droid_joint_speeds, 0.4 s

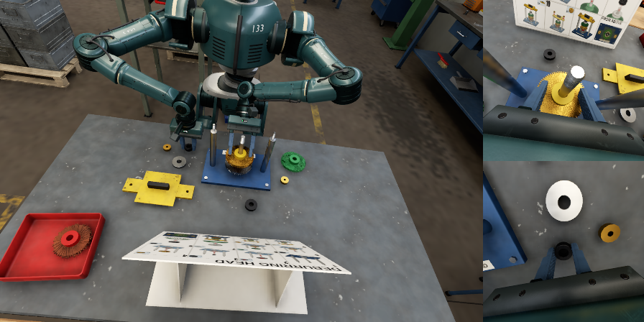R joints 86 42 -111 122 -105 72 -97, 346 -143 14, -1 0 -100, 0 -100 0, 31. L joints 95 21 -116 130 -145 89 -60, 420 57 104, 73 0 -69, 1 -100 0, 59. Torso joints 428. Base. Camera 949 25 713, -63 5 -78, -7 99 12

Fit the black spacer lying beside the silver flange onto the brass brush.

[0.22, 0.00, 0.19, 0.16, 0.29, 0.21, 0.07, 0.83, 0.17, 0.18, 0.30, 0.38, 0.58, 0.10, -0.06, 0.42, 0.000, 0.000, 0.000, 0.000]
